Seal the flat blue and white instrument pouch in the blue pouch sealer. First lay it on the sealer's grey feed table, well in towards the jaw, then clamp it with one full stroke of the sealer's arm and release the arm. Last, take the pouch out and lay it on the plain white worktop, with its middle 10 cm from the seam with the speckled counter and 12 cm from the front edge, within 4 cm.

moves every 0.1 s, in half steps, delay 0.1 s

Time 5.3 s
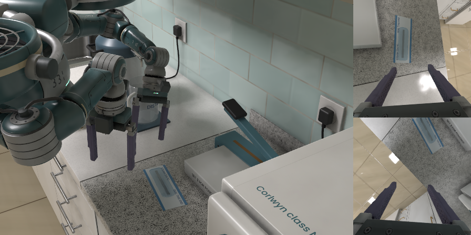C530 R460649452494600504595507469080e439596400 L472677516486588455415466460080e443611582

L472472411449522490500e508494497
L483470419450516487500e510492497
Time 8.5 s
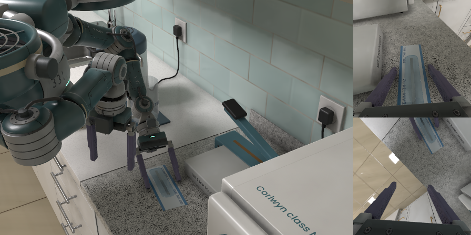C530 R460649451494600504595507469080e439597400 L486700494528564428407500464080e449623572

hold
L500504500502500502488
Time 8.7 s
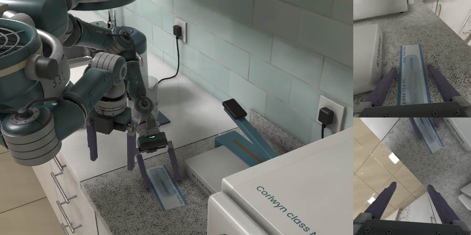C530 R460649451494600504595507469080e439596400 L486700494528564428407500464080e449624572

hold
hold
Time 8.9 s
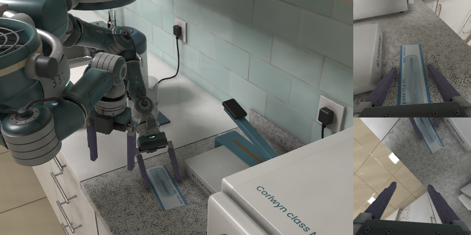C530 R460649452494600504595507469080e439597400 L486700494528564429407500464080e449623572

hold
L498504500
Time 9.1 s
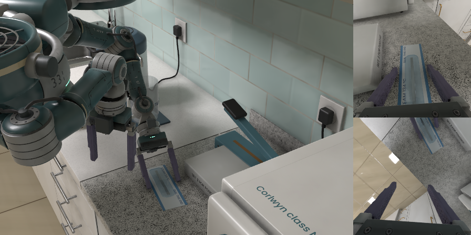C530 R460649452494600504595507469080e439597400 L486700494528564429407500464071e450623572

L496504500500500500497
hold
